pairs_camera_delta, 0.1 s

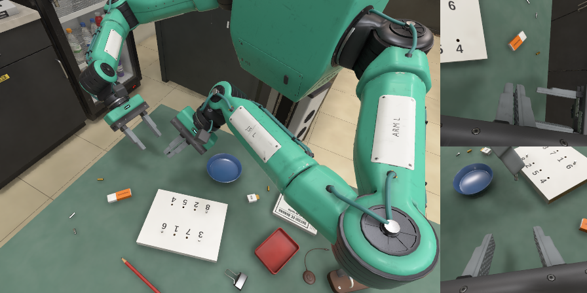R -206 -20 690, 56 77 29, -55 61 -57, 54. L -131 13 623, -72 56 42, -66 -73 -17, 4. Base. Camera 621, 8 -64 -77

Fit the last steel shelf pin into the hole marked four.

R: position x=-4 y=-2 z=+2 rotation rx=+0.0 ry=+0.0 rz=-0.1 grip=+18 | L: position x=+6 y=+28 z=-15 rotation rx=-4.9 ry=+5.3 rz=-4.9 grip=-4 | base forward=+0 left=+0 turn_left=+0.0
